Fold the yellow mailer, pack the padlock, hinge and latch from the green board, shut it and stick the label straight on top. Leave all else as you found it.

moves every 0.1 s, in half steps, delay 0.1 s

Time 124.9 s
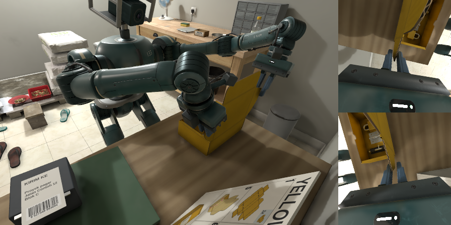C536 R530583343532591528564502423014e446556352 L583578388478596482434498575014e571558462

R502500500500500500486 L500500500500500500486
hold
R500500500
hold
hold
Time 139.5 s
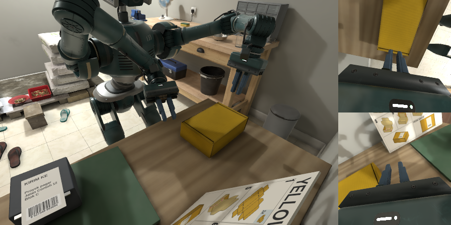C536 R505587360530540413405505470021e450514368 L564578390487598488434500576012e573534471

Re524484495 Le506476502
Re524486497 Le506476502
R500502500e522488497 Le506476502
Re520488497 Le504478500
Re520488497 Le504478500
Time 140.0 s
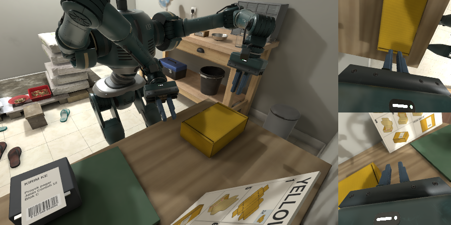C536 R505587360530541414405505470021e457510367 L564578390486598488435500576012e575527472

R498500500500500502500e520488497 Le504478500
Re520488497 L500500502e504476500
Re520490499 Le504476500
R500500502e520490499 Le504478498
Re518490500 Le504476498
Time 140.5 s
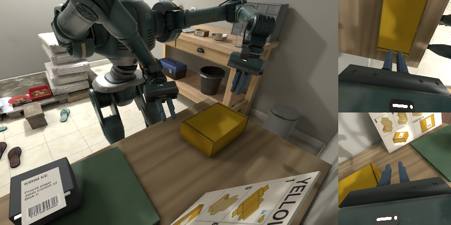C536 R505587360529541413405504470021e462508367 L564578390486598488435500576012e576522472

Re518490500 Le502476496
Re516492500 Le502476496
Re514492502 Le502478496
Re512492502 Le502482496
Re508494500 Le502486498
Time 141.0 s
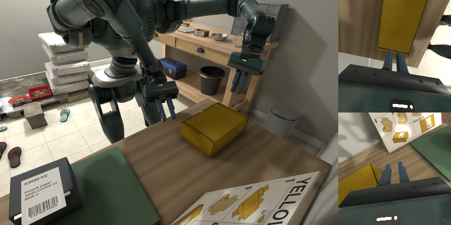C536 R505587360529541413405504470021e466506367 L564578390486598488435500576012e576515471

R500498500e506494500 L500498500e500488498
Re504496500 Le500492498
R500498500
L500498500
hold
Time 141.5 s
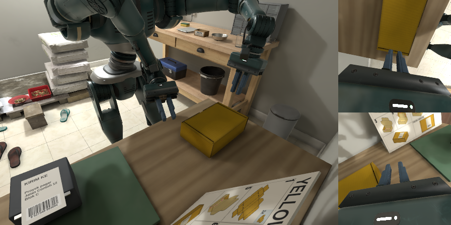C536 R505587360529541413405504470021e468505367 L564578390486598488435500576012e577513471

hold
hold
R463496459516520502507e434508438
R426492418530542505514e371516395
R405492396538552507500e350514404
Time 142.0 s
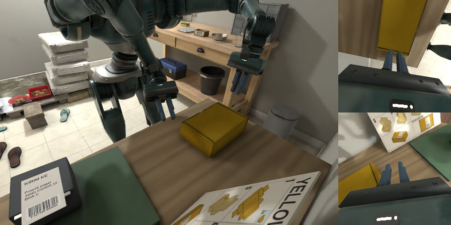C536 R503586358525544414403505475021e463505362 L564578390486598488435500576012e577512471

R407492400538554507511e356512432
R412488406536554507500e369506453
R412490408538552507508e387500473
R414488408538552507500e408492486
R414488410536552507507e428496494
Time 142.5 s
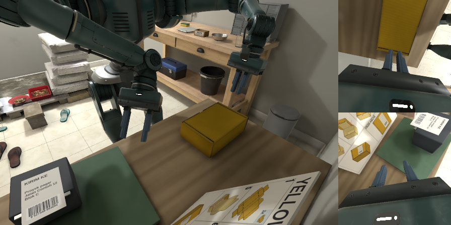C536 R479584331482573434403498524049e427508345 L564578390486598488435500576012e577512471

R416488412536552507500
R416486412536552507507
R418484414536552507500
R422484420534550507507
R434490432530542505500
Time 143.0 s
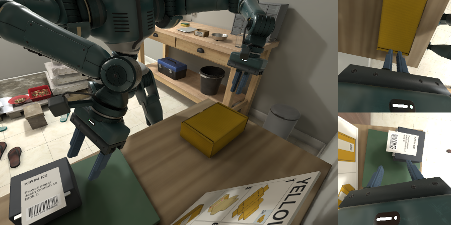C536 R454580306453587483429474566068e414511343 L564578390486598488435500576012e577513471

R449496445524534505500
R455498453520530505500
R463522469514522504500
R474558493
R486558504
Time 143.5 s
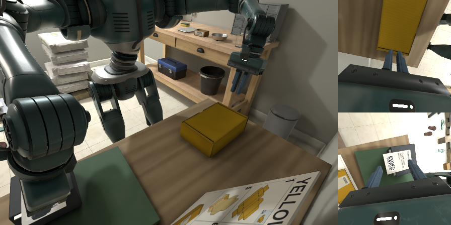C536 R442581294450586514449458575070e422518343 L564578390486598488435500576012e577512471

R494528502
hold
R500500500
hold
hold
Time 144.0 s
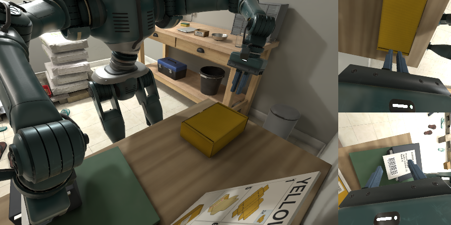C536 R440588295450585514450458576070e422522343 L564578390486598488435500576012e577513471

R500514502
R500526506
R500530508500500502500
R498526508
R494518512
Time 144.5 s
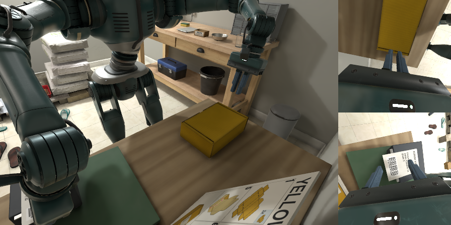C536 R440593296450585514450458576070e422523343 L564578390486598488435500576012e577513471

R492506514500502500492
R496494506
R500488500500500500485
R502486496
R502486498500500500487
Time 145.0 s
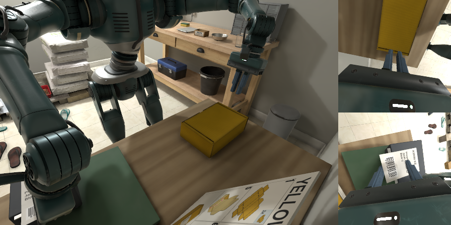C536 R440594297449585514450458576054e419523342 L564578390486598488435500576012e577513471

R502484496
R502484498502500500469
R502486496
R504488496
hold
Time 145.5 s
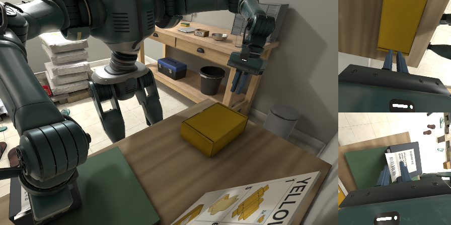C536 R440590297449585515450457576023e420522343 L564578390486598488435500576012e577513471

hold
hold
R500500500500500500486
hold
hold
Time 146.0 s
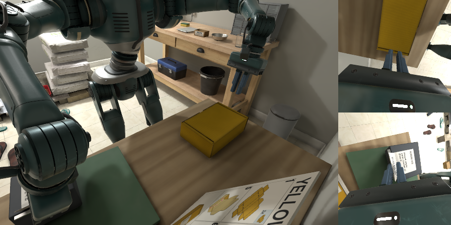C536 R440589296449585515450457576007e420521343 L564578390486598488435500576012e577513471

hold
hold
hold
R500478500
R500452500
R502424500
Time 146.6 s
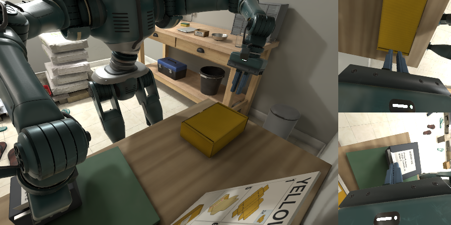C536 R440587296449585515450457576000e420521343 L564578390486598488435500576012e577513471

R506410504500496500500
R520424519500478500500e482444506
R539450537500458500500e480452506
R553478551500444500500e486466504
R563496558500436500500
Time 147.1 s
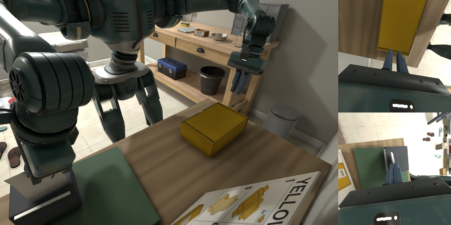C536 R446568302448585503435458564000e415507344 L564578390486598488435500576012e577512471

R570502562500430500500
R572504564502430500500
R572504564502430500500
R572504564502430500500
R574502564502432498500
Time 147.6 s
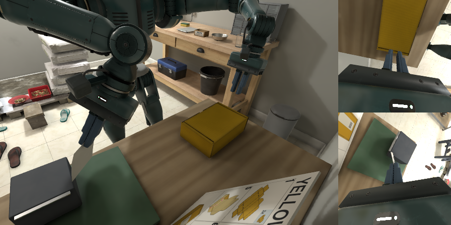C536 R463569317454585474411457518000e416504345 L564578390486598488435500576012e577512471

R576502564500432498500
R576504566500430500500e532484507
R578504566500430500500e536482509
R578504562498432500500
R579504558496432500500
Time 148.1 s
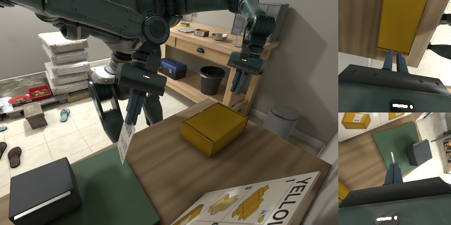C536 R483569334479585451419457461000e424500347 L564578390486598488435500576012e577512471

R579506554490432500500
R579506552486432500500
R579506550484432502500
R581506550484432500500e542494515
R581506550484432500500
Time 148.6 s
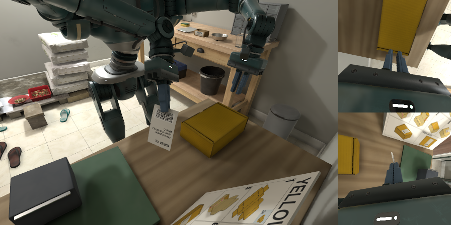C536 R504571349513579440457450425000e435499349 L564578390486598488435500576012e577512471

R581506550484432500500
R581508552484432500500
R579506554482432500500e530500513
R579506556482432500500e530498515
R579506556484432500500e526502513
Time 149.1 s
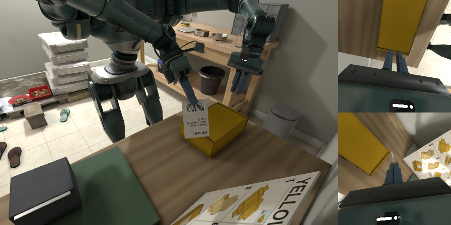C536 R525573363548570448508437423000e445499353 L564578390486598488435500576012e577512471

R577506556484434500500e524504511
R571506552486438500500e524504511
R545502533492460500500
R516500510
R502500498500498500500
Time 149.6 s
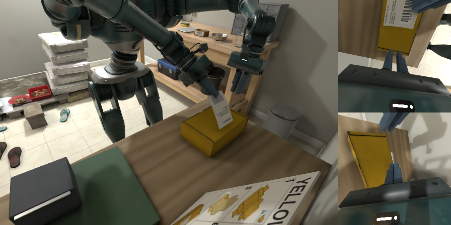C536 R544574377570565472546428447000e452499356 L564578390486598488435500576012e577512471

hold
hold
hold
hold
R500514498500502500500
R500526498
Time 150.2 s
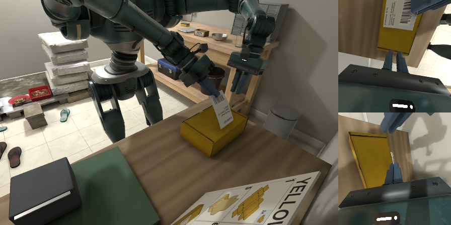C536 R544574377570565472546428448000e452499356 L564578390486598488435500576012e577512471

R500528498500502500500
R500524498
R496522504
R492522510
R488524514
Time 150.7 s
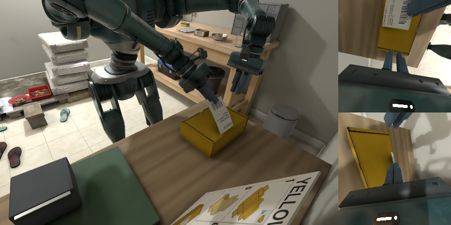C536 R544581376570565471545428447000e453505355 L564578390486598488435500576012e577512471

R486528516e506516500
R486530516
R488532514
R488534510500502500500
R492534508
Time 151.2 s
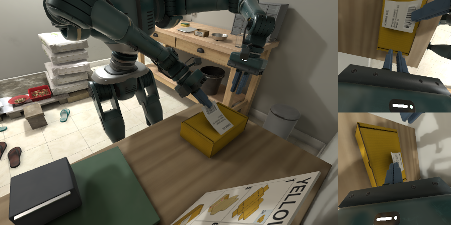C536 R541588380570565471545428447000e455510355 L564578390486598488435500576012e577513471

R494536508
R496534504
R498522502
R498508502500500500514
R498504502502500502510
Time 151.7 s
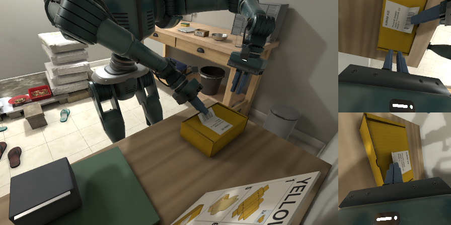C536 R539596382570565470544428447000e456518355 L564578390486598488435500576012e577512471

Re502492502
R500498498500500500500
hold
hold
hold
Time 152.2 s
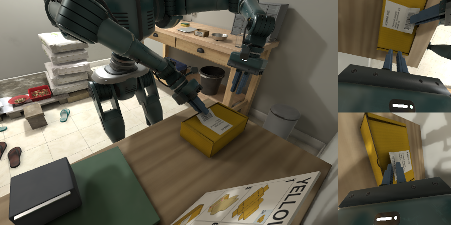C536 R539596382570565471545428447010e457517355 L564578390486598488435500576012e577512471

R484490512
R465478521500500500513
R444470501e464472481
R431466474500500500530e435470470 L496502496
R423462452e397486455 L473518479
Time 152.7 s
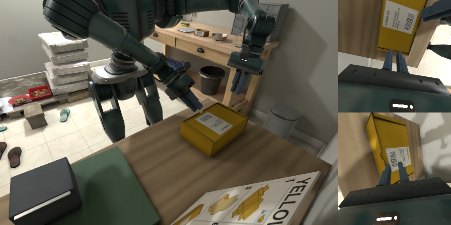C536 R530592383570565471545428447026e453514353 L564578390486598488435500576012e577512471

R419462442500500500530e369510451 L451534459502500498500
R418462436e349522458 L439540448
R422464440e353522476 L439544450
R451478461e404514490 L447548457502500494500
R484492486 L455550463506500488500
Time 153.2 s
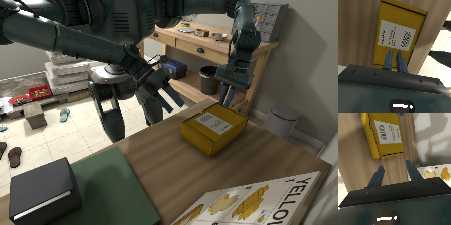C536 R509582368570565471545428447060e419515343 L550588379488599489435500576012e572516458

L469550473508500486500
L482548484508500486500
L492538492
L498526498502500496500
L500514500
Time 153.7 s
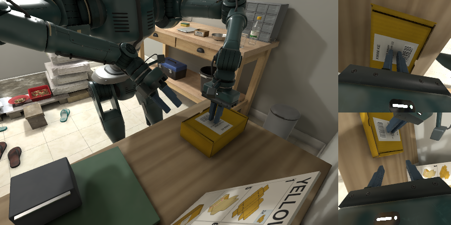C536 R509581367570565471545428447060e414516343 L544599374498600495435502576012e565520446

L500504500
L500498500
L500494500500500500515
hold
L500496500
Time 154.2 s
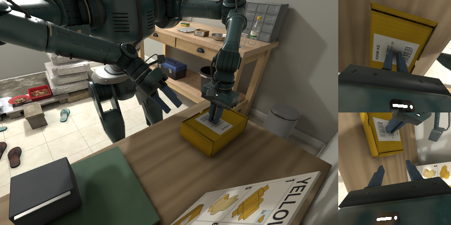C536 R509582367570565471545428447060e414516343 L544599374499600495435503576016e564520445

L500498500
L500498500500500502514
hold
hold
hold
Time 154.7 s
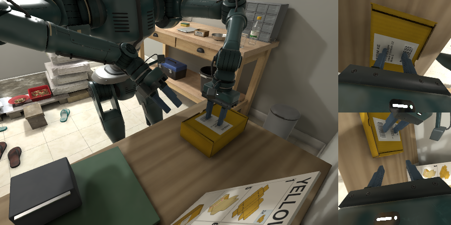C536 R509581367570565471545428447060e414516343 L544599374498600495434502576041e565520445

L500500500500500500515
hold
hold
hold
L500500500500500500514
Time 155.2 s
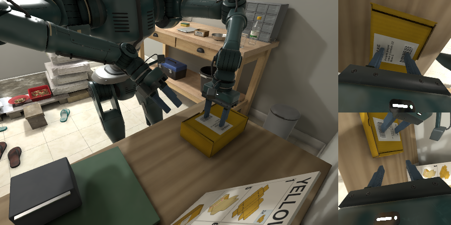C536 R509581367570565471545428447060e414516343 L544599374498600495434502576056e565520445

hold
hold
hold
L500502500498500498500
L500506500496500496500
L500508500494500494500
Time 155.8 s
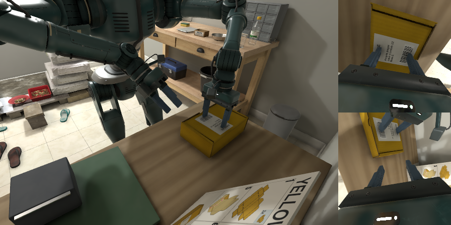C536 R509581367570565471545428447060e414516343 L544599374498600495434503576070e565520445

L500506500
hold
L500504500506500506500
L500504500510500510500
L500504500508500508500
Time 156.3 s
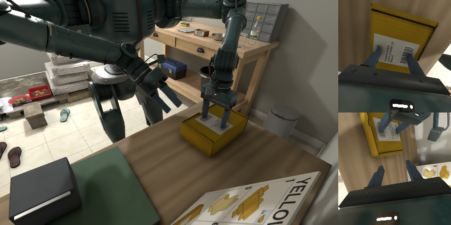C536 R509581367570565471545428447060e414516343 L544600374499600494435504576070e565520445

hold
L500506500
hold
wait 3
R502502498
hold
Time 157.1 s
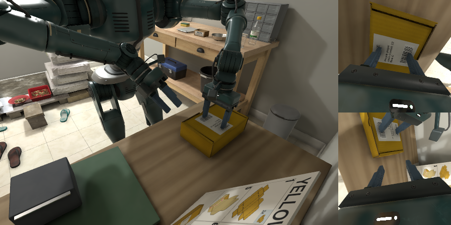C536 R509581367570565471545428447060e414516343 L544600374496600497434500575070e564521445

hold
hold
L500476502
L502446508
L513430530
L523436555
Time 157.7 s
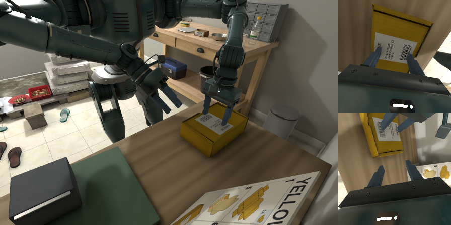C536 R509582367570565471545428447060e415516343 L545592375496600497435500576070e566516448

L532442573
L534448581
L534450585
L530454579e524470581
L519472550
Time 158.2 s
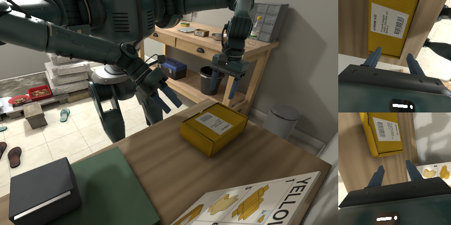C536 R509582367570565471545428447060e414516343 L552579393496600497434500575070e575509466

L506492520
hold
hold
hold
hold
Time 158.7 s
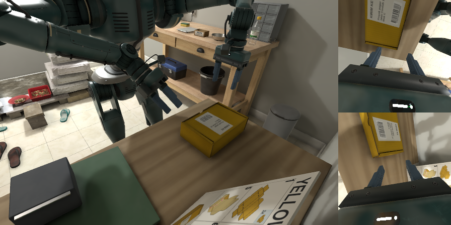C536 R509582367570565471545428447060e415516343 L555575400496600497434499576070e576506473

hold
hold
hold
hold
hold
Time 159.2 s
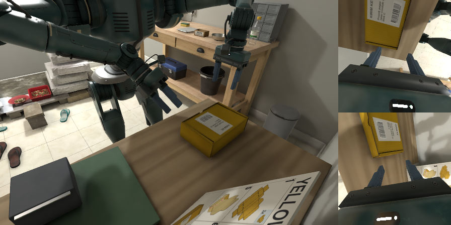C536 R509582367570565471545428447060e415516343 L555575400496600498434499576070e576507473

hold
hold
hold
hold
hold
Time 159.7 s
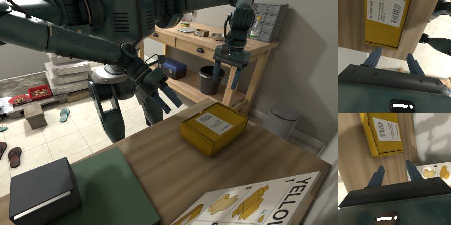C536 R509582367570565471545428447060e415516343 L555575400496600498434499576070e576507473

done
